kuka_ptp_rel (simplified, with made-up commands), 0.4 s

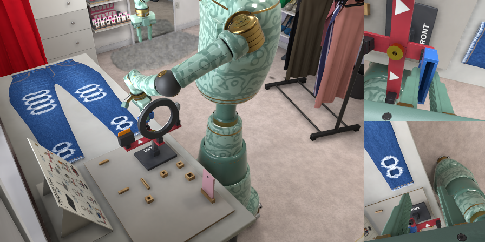R joints 99 72 -101 127 123 -104 -20, 340 -311 460, 0 0 -100, -96 -29 0, 41. L joints 66 11 -101 75 101 -81 -64, 390 17 222, -14 -6 -99, 43 -90 0, 15. Torso joints 537. Base. Camera 427 1258 1144, -13 -78 -61, -98 18 -2

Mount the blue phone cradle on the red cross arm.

L: PTP_REL {A1 -1.91, A2 -1.02, A3 -0.11, A4 -2.79, A5 -1.97, A6 1.61, A7 -2.24}
L: GRIP(1.0)
